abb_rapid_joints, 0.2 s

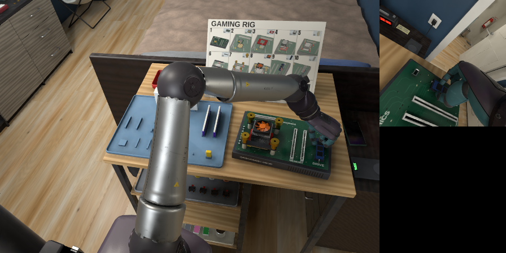R joints -1 44 -41 82 -12 46 70, 534 -342 61, -4 -4 -100, -2 -100 4, 9, tips 15 30 124, 16 62 125, 7 45 63, -10 43 56, -22 42 50. Torso joints 561. Base. Camera -109 -193 774, 62 28 -73, 33 -94 -8
MoveAbsJ [-0.9,43.8,-41.2,81.8,-12.2,46.0,70.5], vmax, fine, tool0;
g_MoveTo 8.7;
Set_thumb [15.4,29.8,123.7];
Set_index [15.8,61.9,124.9];
Set_middle [6.6,45.0,63.0];
Set_ring [-10.5,42.9,55.8];
Set_little [-22.0,41.9,50.4];
Set_torso [560.8];
Set_base [0.0,0.0,0.0];

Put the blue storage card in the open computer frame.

MoveAbsJ [-1.0,43.8,-41.2,81.9,-12.2,45.9,70.6], vmax, fine, tool0;
g_MoveTo 5.9;
Set_thumb [15.4,28.8,123.6];
Set_index [15.8,60.9,124.9];
Set_middle [6.6,45.1,62.9];
Set_ring [-10.3,42.3,56.1];
Set_little [-21.2,41.1,51.1];
Set_base [0.1,0.1,0.0];
